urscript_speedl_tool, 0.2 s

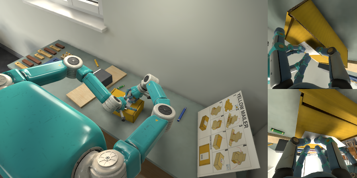R -10 802 690, -59 80 9, -65 -41 -64, 20, tips 0 -15 121, 15 0 122, 0 18 123, -18 0 123. L -41 793 637, 22 75 62, -38 65 -66, 23, tips 0 22 123, 88 0 115, 0 -15 123, -88 0 115. Base. Camera 1699, 2 72 70, 100 -3 0

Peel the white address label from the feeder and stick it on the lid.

speedl(in_tool([0.000, 0.000, 0.000, 0.00, 0.00, 0.00]), a=5) # right
rq_move(182) # right
set_thumb([0.000, -0.010, 0.005]) # right
set_index([0.005, 0.000, 0.005]) # right
set_middle([0.000, 0.000, 0.000]) # right
set_ring([0.000, 0.000, 0.000]) # right
speedl(in_tool([-0.002, -0.008, -0.006, 0.00, 0.00, 0.00]), a=5) # left
rq_move(203) # left
set_thumb([0.000, 0.000, 0.000]) # left
set_index([0.012, 0.000, -0.008]) # left
set_middle([0.000, 0.000, 0.000]) # left
set_ring([-0.012, 0.000, -0.008]) # left
set_base([0.000, 0.000, 0.00])
